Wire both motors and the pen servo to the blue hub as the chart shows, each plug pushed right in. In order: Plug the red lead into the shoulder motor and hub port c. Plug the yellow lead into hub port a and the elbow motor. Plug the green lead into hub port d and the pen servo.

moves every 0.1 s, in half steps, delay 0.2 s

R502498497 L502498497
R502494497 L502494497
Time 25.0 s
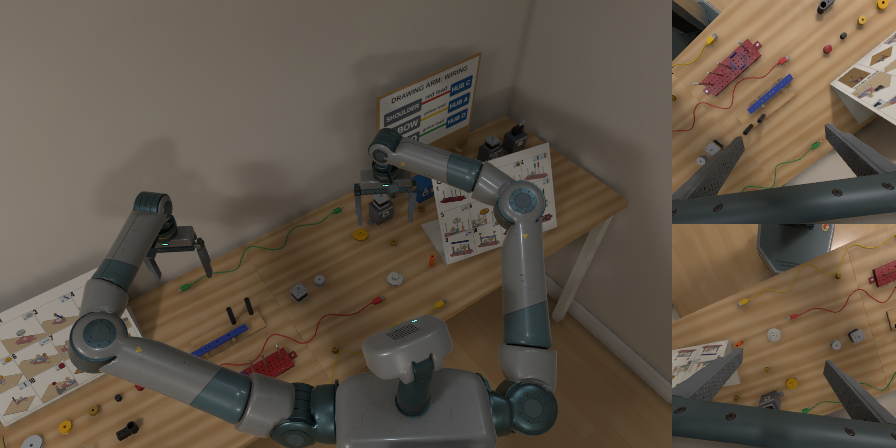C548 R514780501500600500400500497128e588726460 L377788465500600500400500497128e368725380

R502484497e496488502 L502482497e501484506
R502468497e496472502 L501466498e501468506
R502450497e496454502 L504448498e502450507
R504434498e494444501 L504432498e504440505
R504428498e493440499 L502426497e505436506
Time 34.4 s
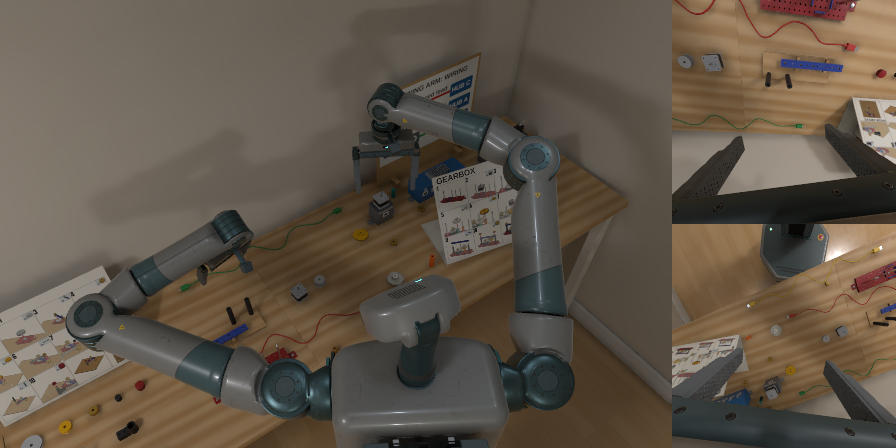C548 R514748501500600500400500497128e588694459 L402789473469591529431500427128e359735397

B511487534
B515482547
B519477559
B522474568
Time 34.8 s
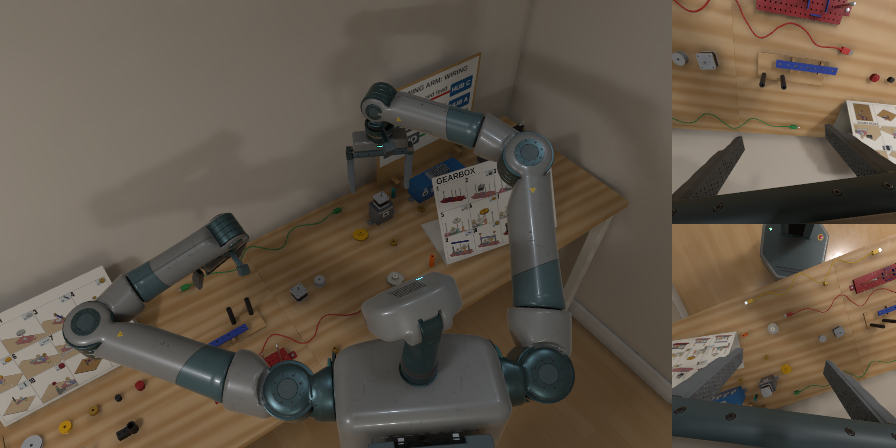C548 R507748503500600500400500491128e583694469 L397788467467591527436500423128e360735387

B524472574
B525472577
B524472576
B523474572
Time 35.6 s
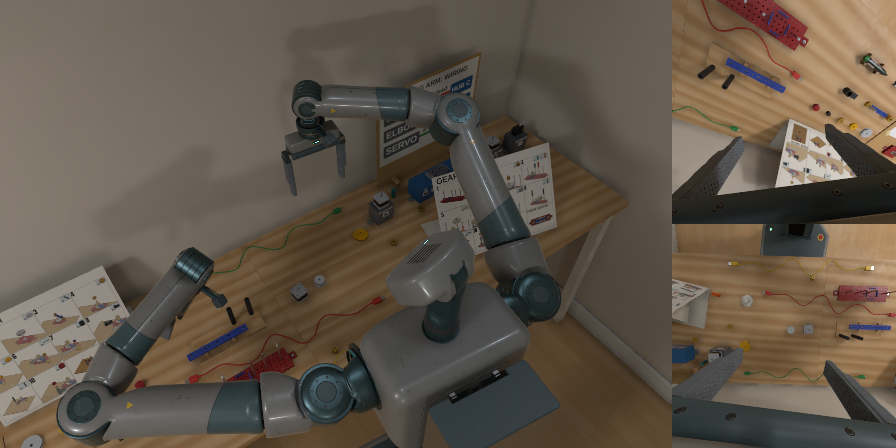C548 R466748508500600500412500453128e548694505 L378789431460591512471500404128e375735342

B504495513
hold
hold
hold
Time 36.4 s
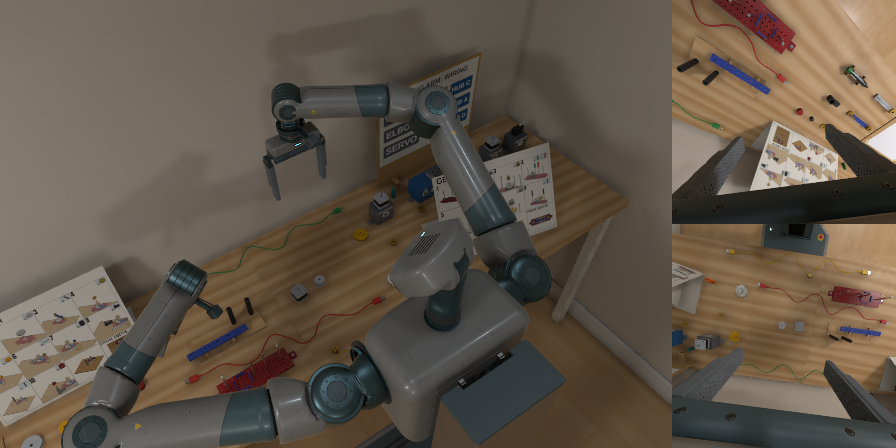C548 R458748507500600500415500447128e543694508 L376789424459591510478500402128e378735338

hold
R508504496500504500460 L503500500500498500460
R512512494500510500460 L504502501500496500460
R521528489499520502460 L506508502501492498460
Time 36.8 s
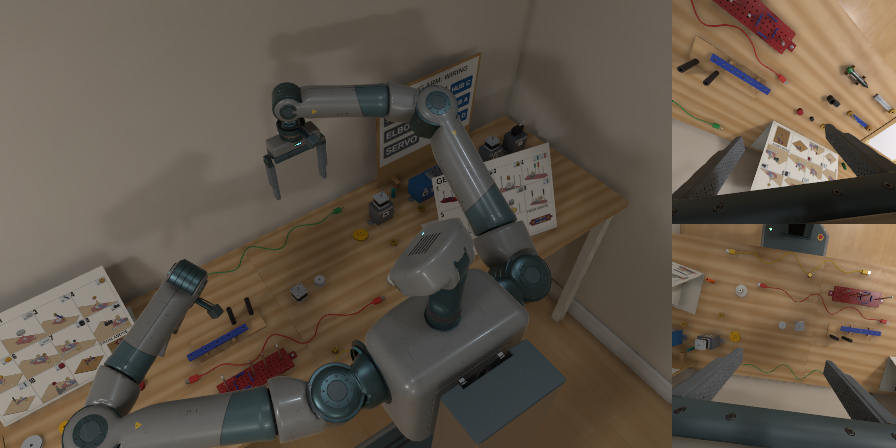C548 R458748507500600500415500447128e543694508 L376789424459591510478500402128e378735338

R528542484499530502460 L509514502500488497460
R537556478497540500460 L509520502501484496460
R544564473497548500485 L509524502501482496485
R545570471496552502500 L509526502501480496500
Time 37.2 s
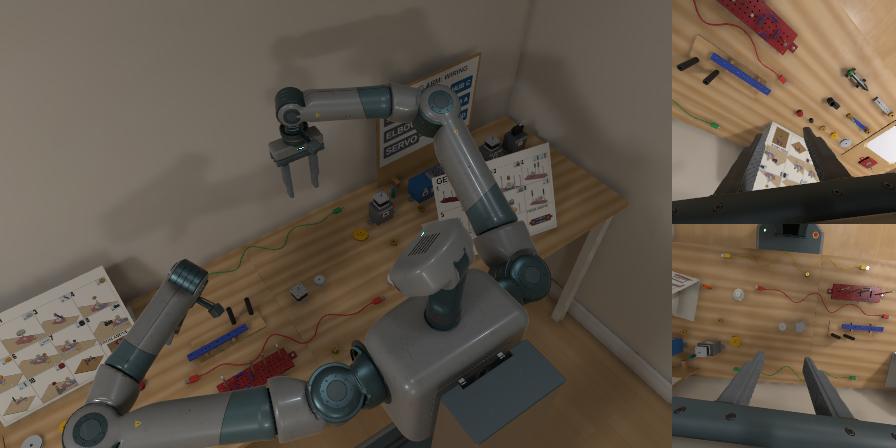C548 R461753505500600500410500456036e547695511 L377790425459591508482501402036e378735340

R546572470496554502500e540510521 L510528503501480496500
R546572470496554502500 L510528503499480494500
R548572471496554502500 L510528503501480493500
R547572468496552502500 L510528503501480493500
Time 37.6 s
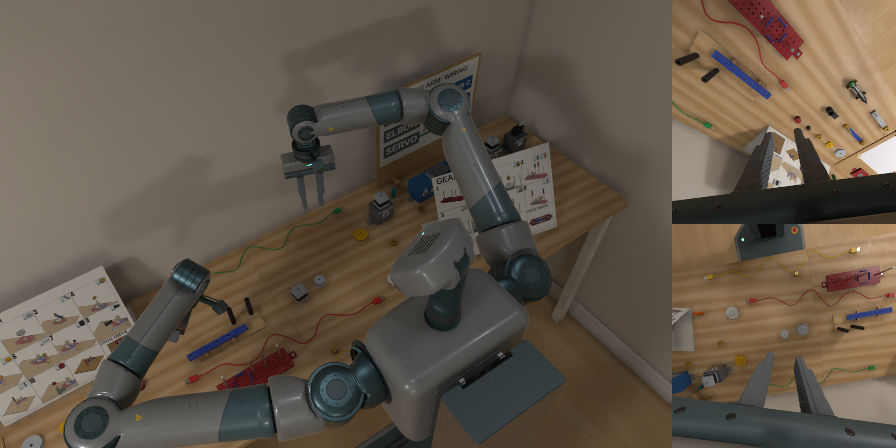C548 R467764501499600499401499483033e554696514 L378795425461592504493501400033e377736343

R546572470494552501500 L510528503502480494500
R546572470496552499500 L512528504501480496500
R546572470496554499500 L510526503501480496500
R546572470497554500500e523508510 L510528503501480496500
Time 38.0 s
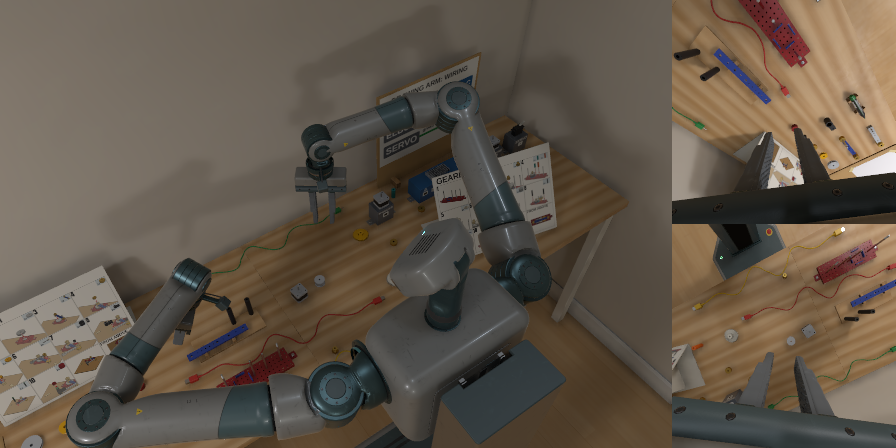C548 R474775496497600497401498511033e559698517 L379800426464593500504501400033e377737345

R548572471496554502500e523508510 L510528503501478496500
R548572471496554502500 L510528503501478496500
R548572471496554502500 L512526504501480493500
R546574470496552502500 L512526504501480493500
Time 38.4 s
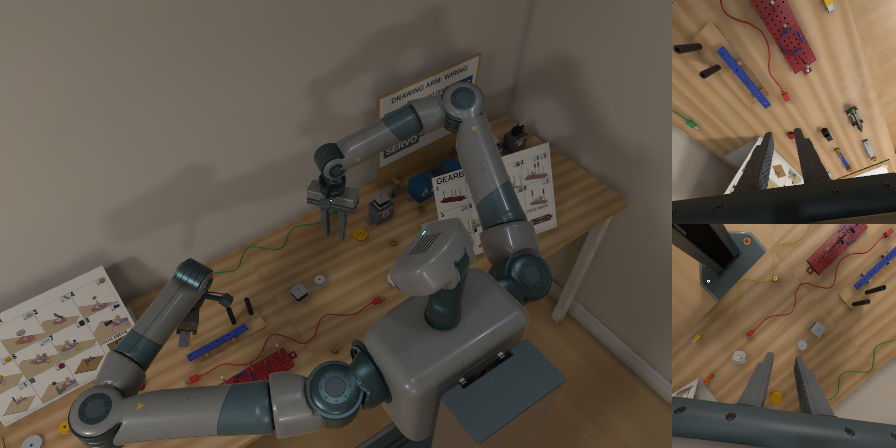C548 R481787492496600496408498540033e563699518 L380804426467594496515502401033e376738349

R546572470497552500500 L510526503501480493500
R546572470497552500500 L510528503501480496500
R546572470497554500500e504512505 L510528503501480496500
R546572470496554502500e501514506 L512528504501480496500e498506522
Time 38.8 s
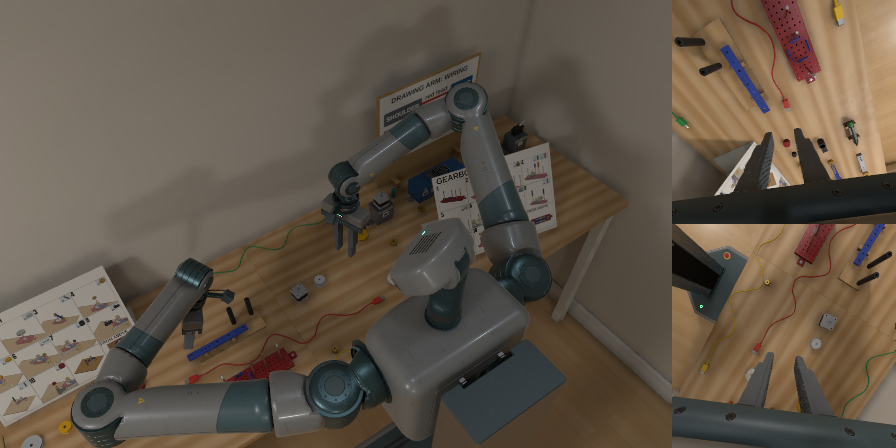C548 R488799487495600496423498564033e565701520 L381809427471595493526501404033e376740351

R546574473496552502500 L509532505501480496500
R546582477497546500500 L504544501501482496500
R545592484497538500500 L497560498501486496500
R543608493499526502500e490564523 L489584494501490496500
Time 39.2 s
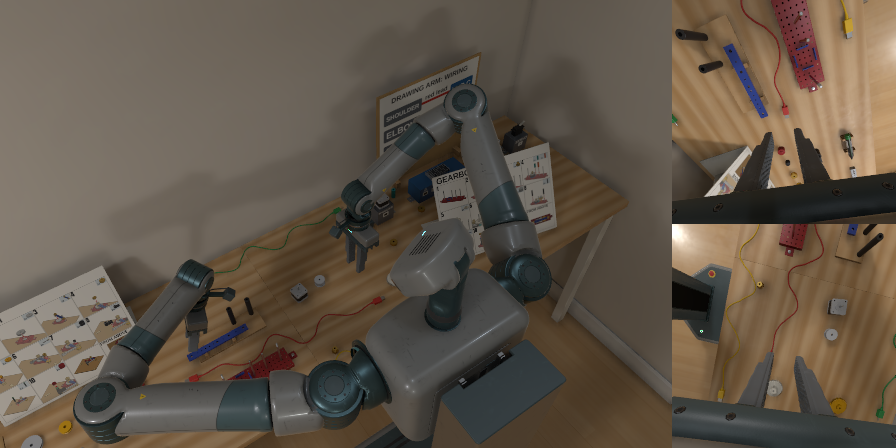C548 R494811483493600496445499583033e565703521 L383814428474596490537500407033e376741354

R540616501499516502500e503592532 L480600490501494498500
R536612505e509608535 L479604488
R529596508500504500500e514602531 L480592487
R522568507 L486566492
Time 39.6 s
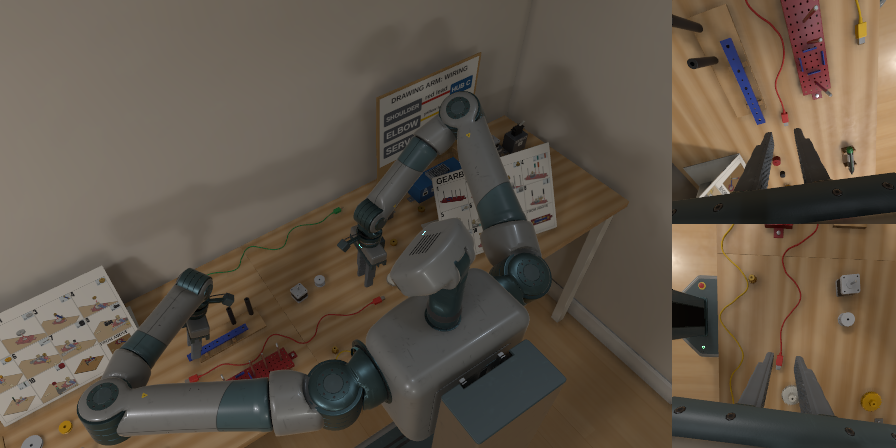C548 R501830482492600496457500591033e565716525 L380829427477597489542500409033e376746354

R515542504 L492540494
hold
hold
hold
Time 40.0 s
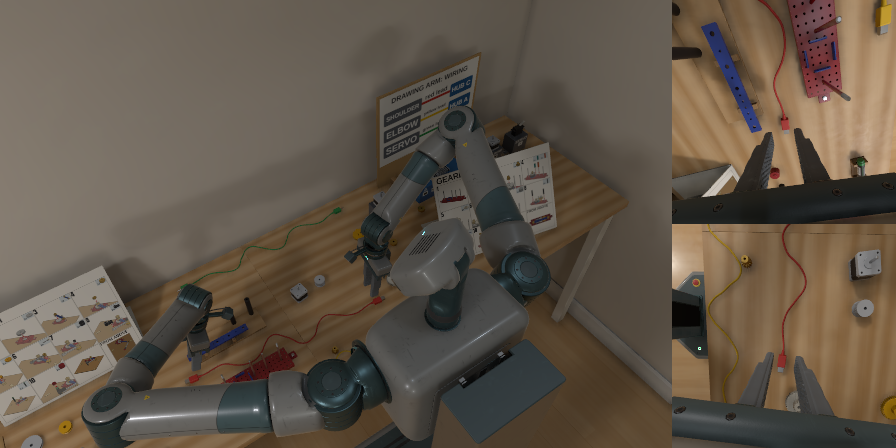C548 R503838483492600496458500591033e566725528 L378838426476597489542500409033e376750353

L503498500
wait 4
R504498498
hold
hold
hold
R504508501 L500508497
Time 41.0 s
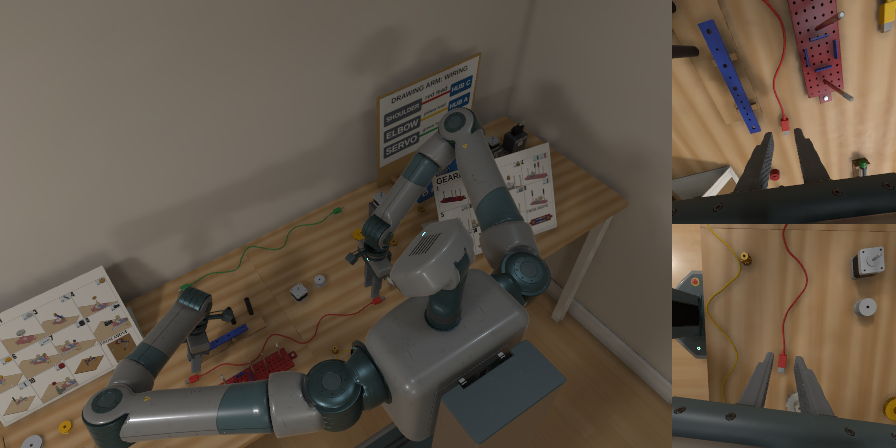C548 R504839483492600497458500591033e566725528 L378838426476597489542500409033e376750353

R509520502e513536510 L494520495
R515542507e522564514 L486542492
R519560507 L482558491500502500500
R518568509 L485566491
R516564505 L489562491e501520508
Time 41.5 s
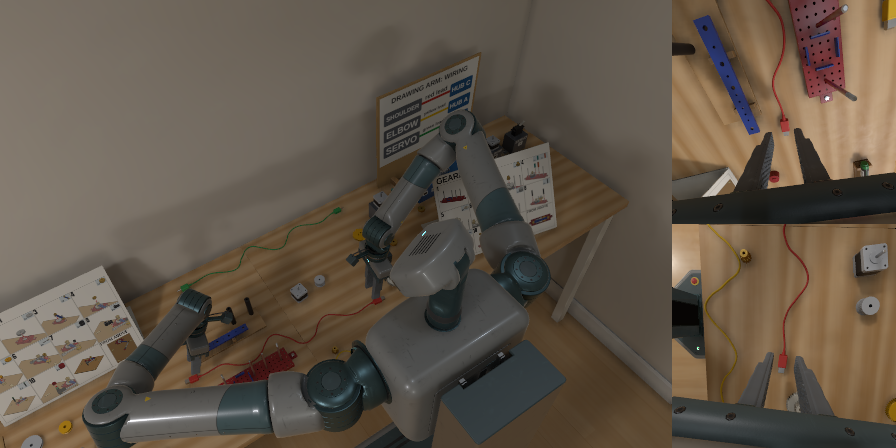C548 R505842484492600497458500591033e569732529 L376842425477597489542500409033e376752353

R510546503e506546505 L495546494
R506528502e512542504 L497528498
R503514500e512528504
hold
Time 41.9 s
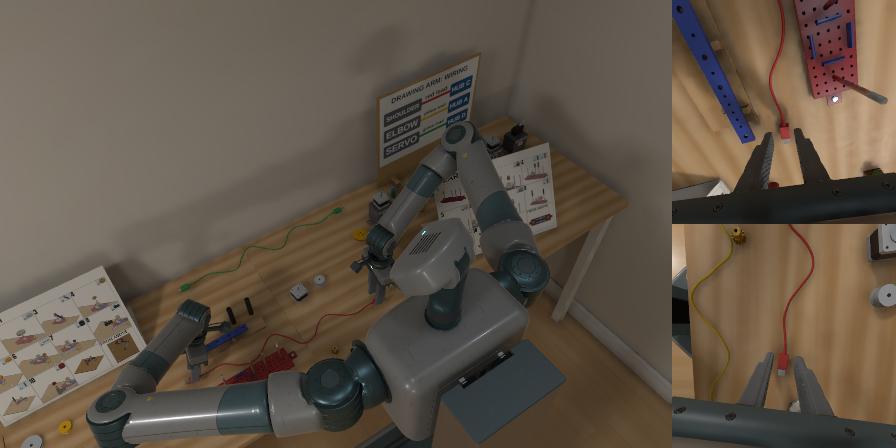C548 R507852485492600496458500591033e570740530 L374852424477597489541500409033e376754353

hold
hold
hold
R503502500 L503500500
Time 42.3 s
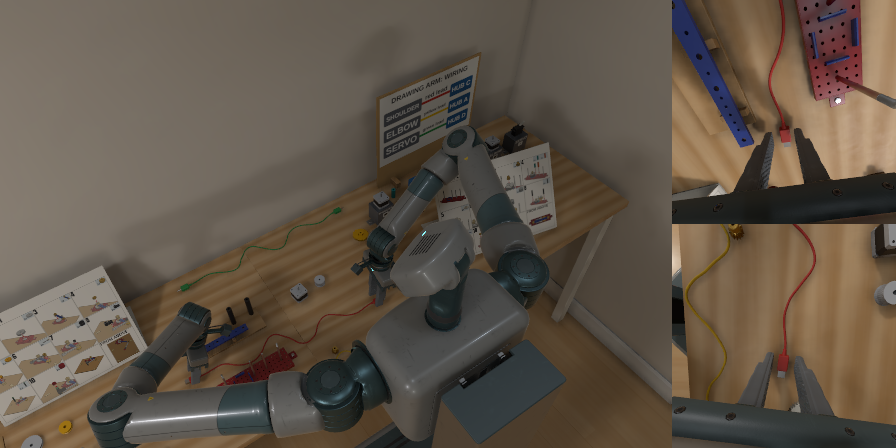C548 R507853485492600497458500591033e571742530 L374853424476597489541500409033e376755353

R503504500 L503504500
R503508500 L503508500
R503510500 L503508500
R503512500 L503510500
R503512500 L503510500
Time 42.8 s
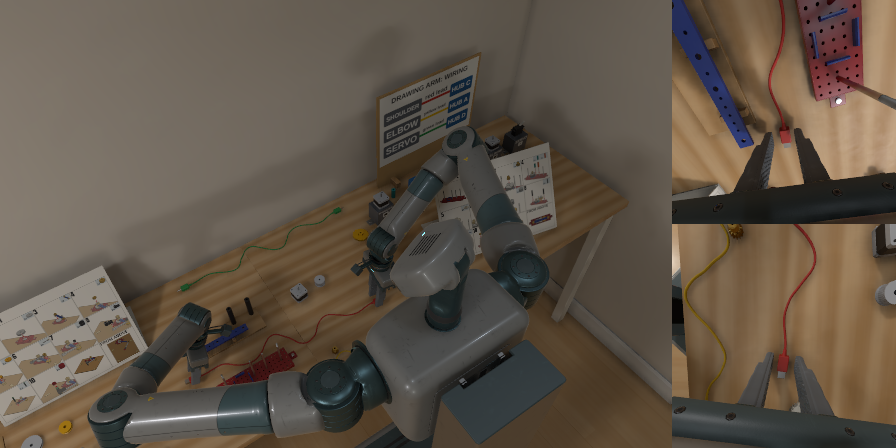C548 R507854485492600497458500591033e571743530 L374854424476597489541500409033e376756354

R501512498 L503510500
R501512498 L501510498
R501512498 L501510498
R503512500 L504510498
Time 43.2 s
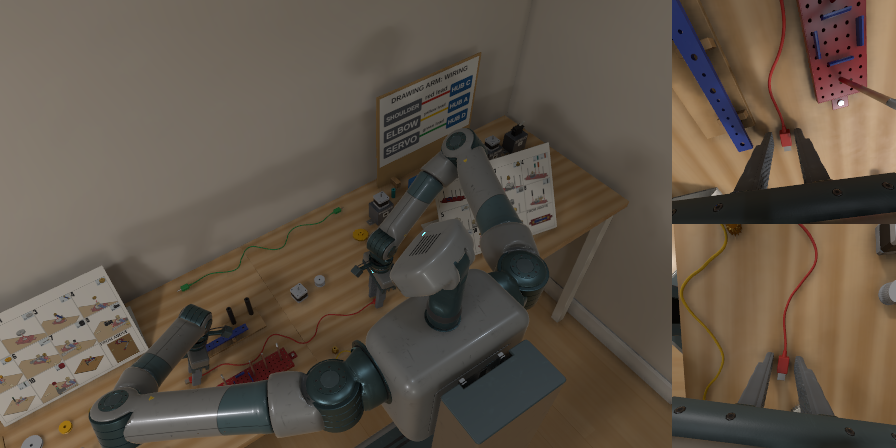C548 R507856485492600497458500591033e570745530 L374856424476597489541500409033e376756354

R503510500 L504510498
R503498500 L503498500
hold
hold
